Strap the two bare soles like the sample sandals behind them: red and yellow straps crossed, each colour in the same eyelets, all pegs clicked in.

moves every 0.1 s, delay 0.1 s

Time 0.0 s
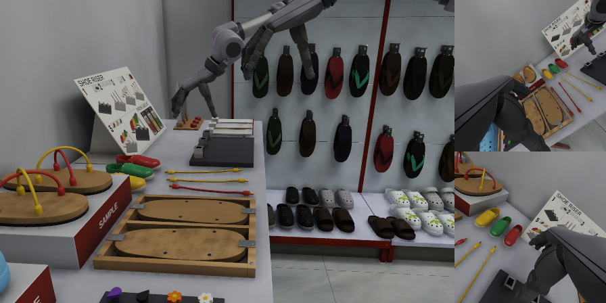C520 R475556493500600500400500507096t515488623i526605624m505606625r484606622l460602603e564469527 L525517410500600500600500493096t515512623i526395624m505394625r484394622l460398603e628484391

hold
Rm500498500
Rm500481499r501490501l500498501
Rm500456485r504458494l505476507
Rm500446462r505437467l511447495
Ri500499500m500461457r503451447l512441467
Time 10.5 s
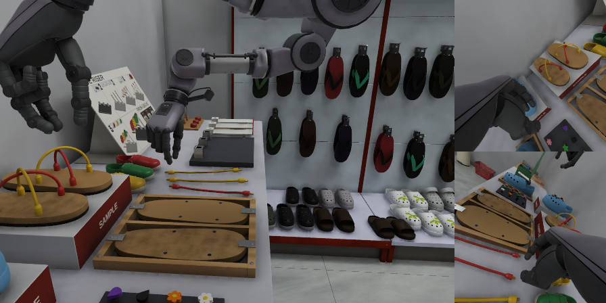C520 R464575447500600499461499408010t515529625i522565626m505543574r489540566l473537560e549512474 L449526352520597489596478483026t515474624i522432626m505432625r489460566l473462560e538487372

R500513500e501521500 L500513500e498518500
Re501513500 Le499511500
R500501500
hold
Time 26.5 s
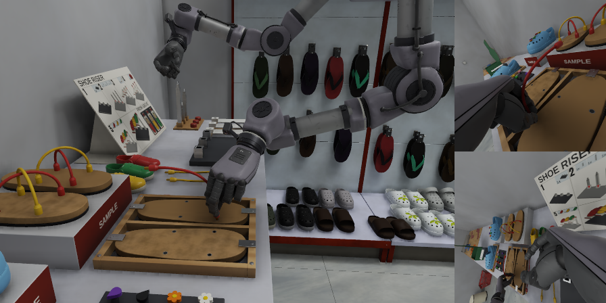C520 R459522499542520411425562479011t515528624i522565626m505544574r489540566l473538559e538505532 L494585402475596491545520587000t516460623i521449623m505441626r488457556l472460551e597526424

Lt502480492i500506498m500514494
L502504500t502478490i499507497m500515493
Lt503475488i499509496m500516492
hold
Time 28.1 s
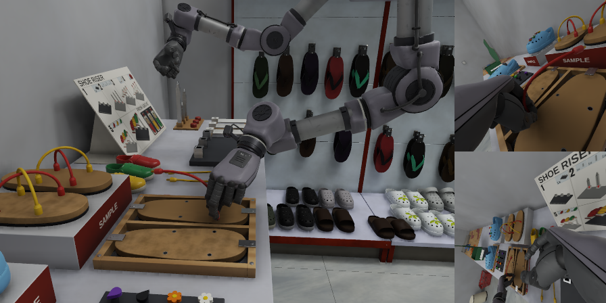C520 R458522499542520411425562479011t515528624i522565626m505544574r489540566l473538559e538505532 L494587402474596491545521587000t515459623i521450623m505440626r488457556l472460551e597526424

L506513500
hold
hold
hold
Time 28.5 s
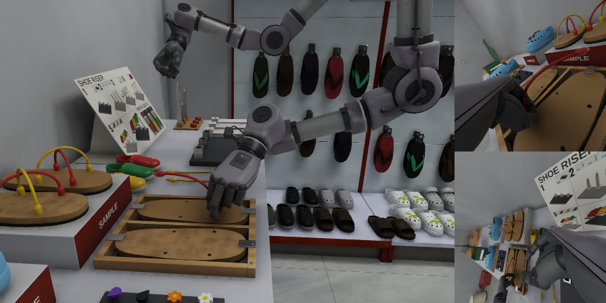C520 R458522499542520411425562479011t515528624i522565626m505544574r489540566l473538559e538505532 L495588402475596491546520587000t515459623i521450623m505440626r488457556l472460551e597526424

hold
L503504499
L501500498501500500500
L500498498
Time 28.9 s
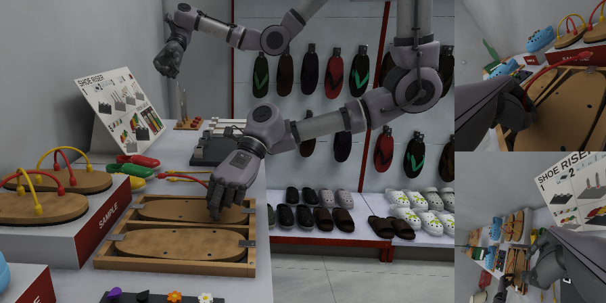C520 R458522499542520411425562479011t515528624i522565626m505544574r489540566l473538559e538505532 L495587402475596491546520587000t515459623i521450623m505440626r488457556l472460551e597526424

L499497499500500500500
L498497500t503478490i499507497m500516493
Lt503480491i500505498m500515493l500499500
Lt503478490i499506497m500516492
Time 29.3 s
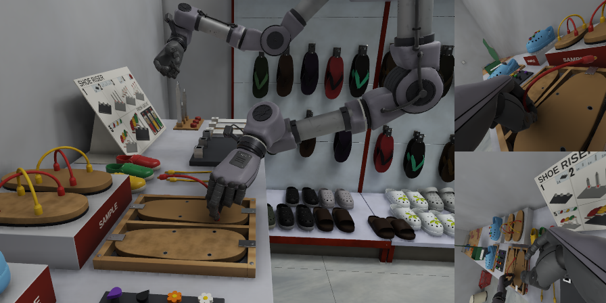C520 R459522499542520411425562479011t515528624i522565626m505544574r489540566l473538559e538505532 L494587402475596491546520587000t515459623i521450623m505440626r488457556l472460551e597526424

Lt503475488i499508496m500518491
Lt504472486i499510495m500519490
Lt504471485m500520490
Li499510495
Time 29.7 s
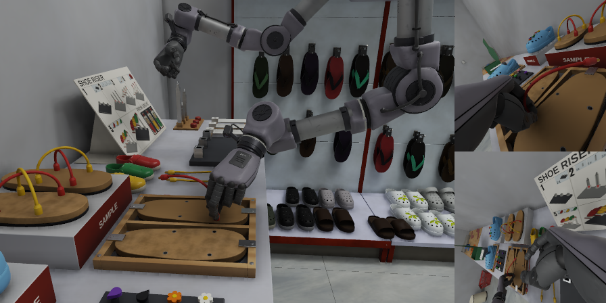C520 R459522499542520411425562479011t515528624i522565626m505544574r489540566l473538559e538505532 L494587402475596491546520587000t515459623i521451623m505440626r488457556l472459551e597526424

hold
hold
hold
hold
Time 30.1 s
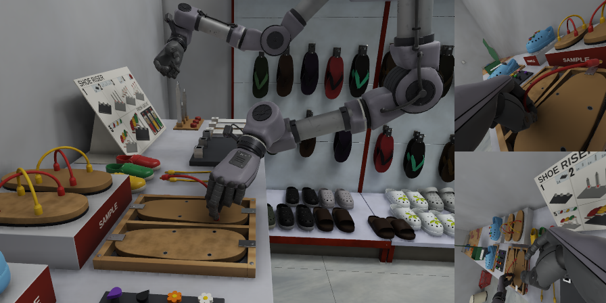C520 R459522499542520411425562479011t515528624i522565626m505544574r489540566l473538559e538505532 L494587402475596491546520587000t515459623i521451623m505440626r488457556l472459551e597526424

hold
hold
hold
hold
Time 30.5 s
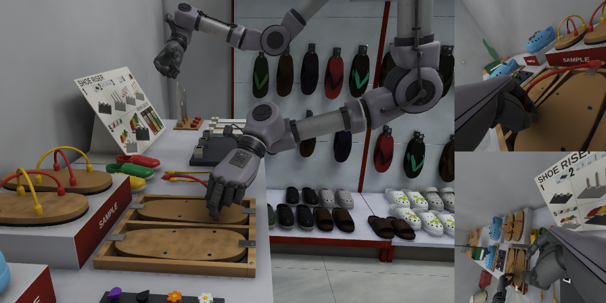C520 R459522499542520411425562479011t515528624i522565626m505544574r489540566l473538559e538505532 L494587402475596491546520587000t515459623i521451623m505440626r488457556l472459551e597526424

hold
hold
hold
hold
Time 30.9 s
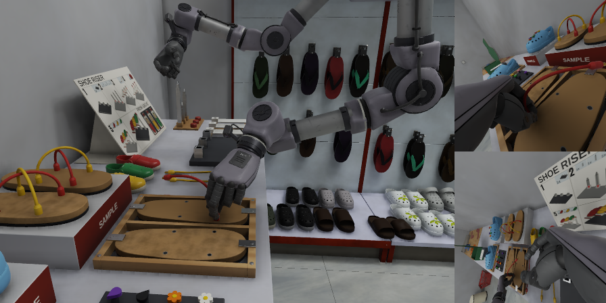C520 R459522499542520411425562479011t515528624i522565626m505544574r489540566l473538559e538505532 L494587402475596491546520587000t515459623i521451623m505440626r488457556l472459551e597526424

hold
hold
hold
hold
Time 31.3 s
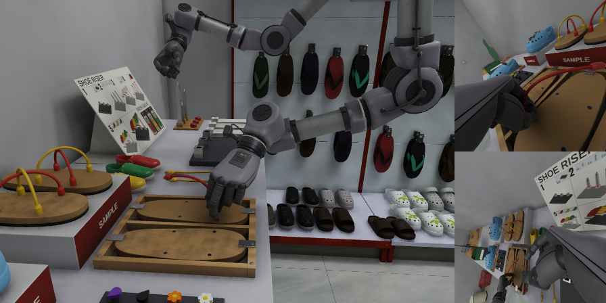C520 R459522499542520411425562479011t515528624i522565626m505544574r489540566l473538559e538505532 L494587402475596491546520587000t515459623i521451623m505440626r488457556l472459551e597526424

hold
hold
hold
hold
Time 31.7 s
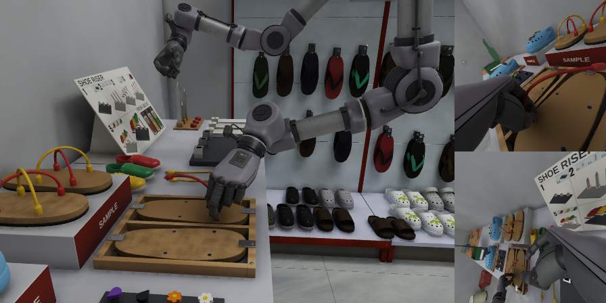C520 R459522499542520411425562479011t515528624i522565626m505544574r489540566l473538559e538505532 L494587402475596491546520587000t515459623i521451623m505440626r488457556l472459551e597526424

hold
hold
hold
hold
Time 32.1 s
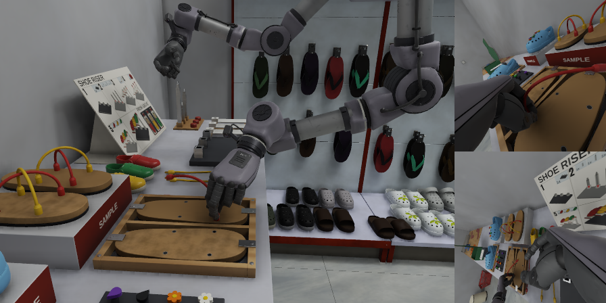C520 R459522499542520411425562479011t515528624i522565626m505544574r489540566l473538559e538505532 L494587402475596491546520587000t515459623i521451623m505440626r488457556l472459551e597526424

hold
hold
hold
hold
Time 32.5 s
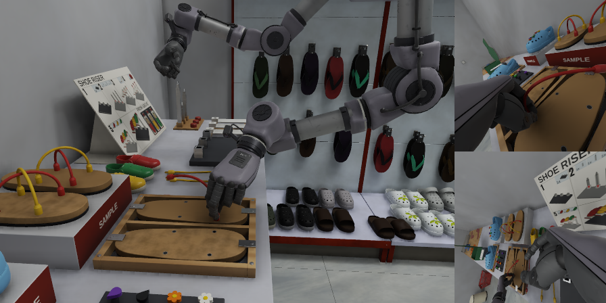C520 R459522499542520411425562479011t515528624i522565626m505544574r489540566l473538559e538505532 L494587402475596491546520587000t515459623i521451623m505440626r488457556l472459551e597526424

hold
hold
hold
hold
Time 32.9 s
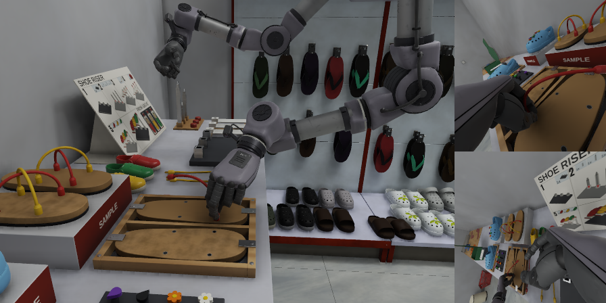C520 R459522499542520411425562479011t515528624i522565626m505544574r489540566l473538559e538505532 L494587402475596491546520587000t515459623i521451623m505440626r488457556l472459551e597526424

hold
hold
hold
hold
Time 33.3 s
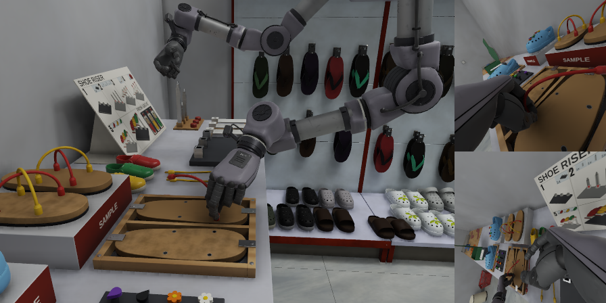C520 R459522499542520411425562479011t515528624i522565626m505544574r489540566l473538559e538505532 L494587402475596491546520587000t515459623i521451623m505440626r488457556l472459551e597526424

R502502501501501504500 Lt504473486i499509496m500518491r500500501l500501500
R505503503502502507500 Lt502486493i500500499m500510494r500501504l500502503
R508504505503503510500 L501499500t500505500i501488502m500498498r500503507l501503505
R509505507504504511500 L501498500t500515501i502483502m500492499r500501506l500501505
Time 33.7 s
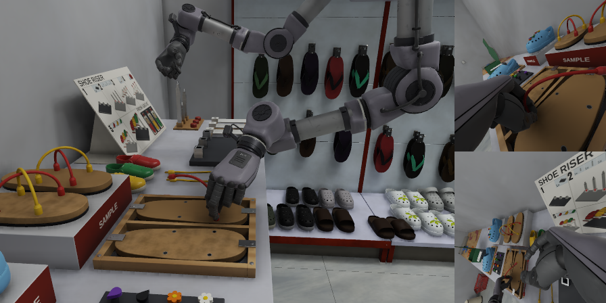C520 R460523500538525411420557481011t515528624i522565626m505544574r489540566l473538559e541508532 L494587402475596491546520587000t515459623i521449623m505440626r488458558l473461553e597526424

R511507507504505512500 L503496499t499517502i502483502m500491500r500501506l500501505
R511507506504505513500 L505494498499501499500t499511502i501492501m500494501l500500504
R511507506504504512500 L506490495494505498500
R511506506504504512500 L504487493489511497500l500500501
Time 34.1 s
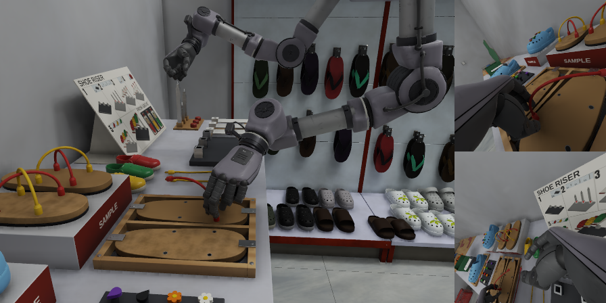C520 R464526503526537411410542491011t515528624i522565626m505544574r489540566l473538559e551515530 L496584401475596490547521586028t515475625i522432625m505432625r489460565l473462559e598526424

R512507505504504512500 L500486491485517495500t500499500
R512507505504504512500 L496487491483521493500
R511507505504504512500 L493488490483522492500
R511507505504504512500 L490489491485523492500
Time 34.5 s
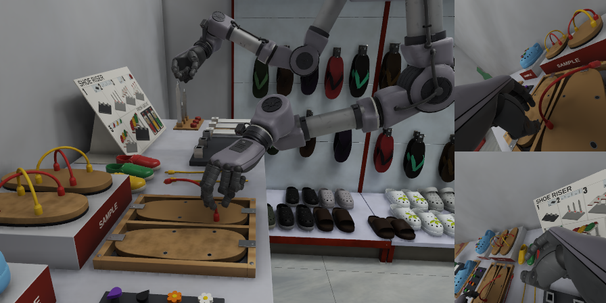C520 R468529506513546412403525499011t515528624i522565626m505544574r489540566l473538559e562521528 L495578397479594474570533563028t515474625i522432625m505432625r489460566l473462559e602525420

R512507504504504512500 L488491491487523492500
R512507503504504512500 L487491490487524492500
R512507503504504512500 L487491490489524492500
R512507503504505513500 L487492490491524492500
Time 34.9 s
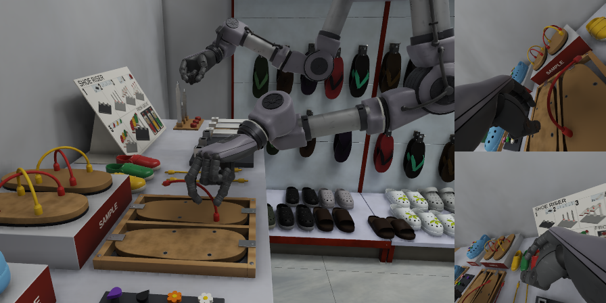C520 R473532508499553415400507506011t515528624i522565626m505544574r489540566l473538559e573525526 L490574392479590463591532528027t515474625i522432625m505432625r489460566l473462559e602525412

R512508503504505512500 L487493491492524492500
R513508503504504512500 L486493490493524492500
R513508503504504512500 L485493490495524493500
R512507502504504512500 L485493491497524494500
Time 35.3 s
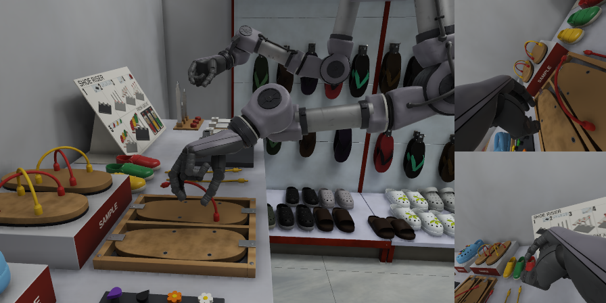C520 R478536509483556419402488512011t515528624i522565626m505544574r489540566l473538559e585527523 L484571388476589461597522491027t515474625i522432625m505432625r489460566l473462559e599523400

R513508501504504513500 L485493491498524495500
R513508501504504513500 L485493493499523495500
R513508501504505512500 L484492496500524496500
R513508500504505512500 L484492499502524498500
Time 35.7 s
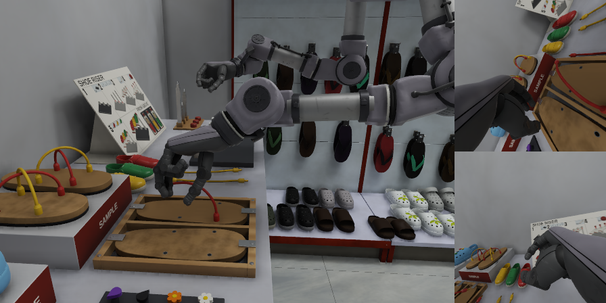C520 R483539510467557424407468517011t515528624i522565626m505544574r489540566l473538559e597528521 L477568385470590468589514456027t515474625i522432625m505432625r489460566l473462559e593519384

R513508499504504512500 L485493503503524499500
R513508500503504513500 L487494508504524500500
R513508500503504513500 L489495512505524501500
R513508499504504512500 L493497514505523503500
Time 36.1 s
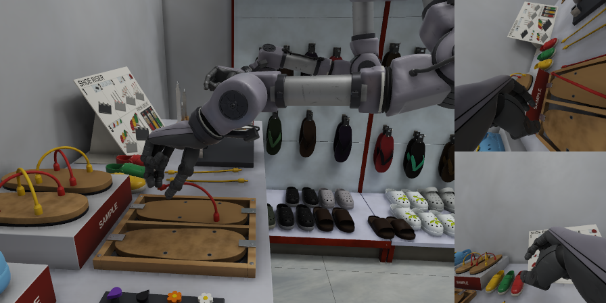C520 R488542510451553430416450521011t515528624i522565626m505544574r489540566l473538559e608527519 L470565387462591484568516428027t515474625i522432625m505432625r489460566l473462559e585512370

R513508498504504512500 L496499515505523505500
R513508498504504512500 L497499516506524506500
R513508498504504512500 L498500516506524507500
R513508497504503513500 L499500516506524509500
